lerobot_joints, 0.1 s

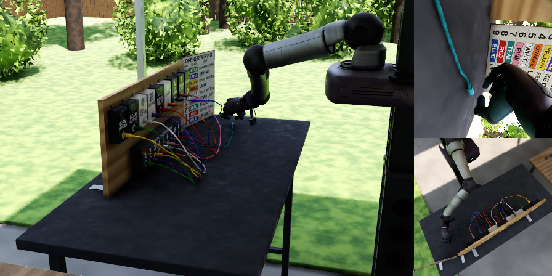R joints 11 108 -62 65 -4 -41 10, 568 -485 33, 15 -77 -63, 98 19 0, 8, tips 18 31 106, 18 63 108, 6 43 74, -10 40 66, -21 39 60. Torso joints 905. Base. Camera 82 1642 645, 26 -92 -31, -96 -27 0
{"j1.pos": 11.2, "j2.pos": 107.8, "j3.pos": -61.8, "j4.pos": 65.0, "j5.pos": -3.6, "j6.pos": -40.5, "j7.pos": 9.5, "grip.pos": 8, "thumb_x.pos": 17.7, "thumb_y.pos": 30.6, "thumb_z.pos": 106.3, "index_x.pos": 17.8, "index_y.pos": 63.2, "index_z.pos": 107.7, "middle_x.pos": 6.4, "middle_y.pos": 43.3, "middle_z.pos": 73.7, "ring_x.pos": -9.8, "ring_y.pos": 40.4, "ring_z.pos": 65.7, "little_x.pos": -21.2, "little_y.pos": 38.7, "little_z.pos": 59.5, "t1.pos": 905.2, "forward.pos": 0.0, "left.pos": 0.0, "turn_left.pos": 0.0}

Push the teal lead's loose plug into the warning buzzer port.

{"j1.pos": 12.0, "j2.pos": 109.2, "j3.pos": -61.3, "j4.pos": 62.7, "j5.pos": -2.3, "j6.pos": -39.2, "j7.pos": 8.8, "grip.pos": 11, "thumb_x.pos": 17.7, "thumb_y.pos": 28.6, "thumb_z.pos": 106.3, "index_x.pos": 17.8, "index_y.pos": 65.2, "index_z.pos": 107.7, "middle_x.pos": 6.4, "middle_y.pos": 43.5, "middle_z.pos": 73.9, "ring_x.pos": -9.8, "ring_y.pos": 40.4, "ring_z.pos": 65.9, "little_x.pos": -20.9, "little_y.pos": 38.9, "little_z.pos": 58.6, "t1.pos": 905.2, "forward.pos": 0.0, "left.pos": 0.0, "turn_left.pos": 0.0}
